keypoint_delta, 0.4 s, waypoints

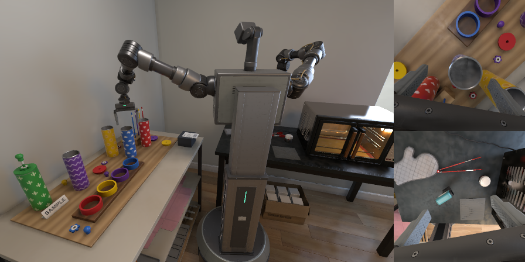R 672 347 1490, 0 100 0, 100 0 -2, 110. L -438 438 1064, 7 97 -22, -96 1 -28, 110. Base. Camera 1532, 0 43 90, 100 0 0

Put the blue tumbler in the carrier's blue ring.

R501500500 L489502491498497495498500497 B500500500
